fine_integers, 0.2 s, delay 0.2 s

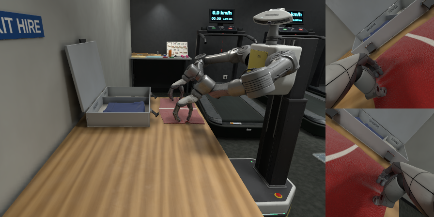R 586 -189 18, 0 0 -100, 100 0 0, 38, tips 14 22 134, 25 76 136, 7 76 135, -11 74 131. L 590 179 18, 0 0 -100, -100 0 0, 37, tips 14 -22 134, 25 -76 136, 7 -76 135, -11 -74 131. Base. Camera 775 1283 479, -6 -94 -34, -100 6 2
58641,-18911,1811,22239,22188,85,3788,1389,2216,13426,2494,7628,13558,664,7621,13482,-1146,7408,13109,59024,17915,1805,-22180,22222,-57,3738,1391,-2227,13420,2513,-7596,13552,677,-7574,13498,-1133,-7390,13116,0,0,0

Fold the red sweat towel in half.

58642,-18949,1549,22254,22204,50,2327,1525,2943,13434,2497,6742,13570,666,6889,13547,-1144,6609,13109,59015,17945,1521,-22203,22243,1,2365,1524,-2937,13431,2516,-6742,13562,680,-6958,13495,-1131,-6564,13118,-1,1,1
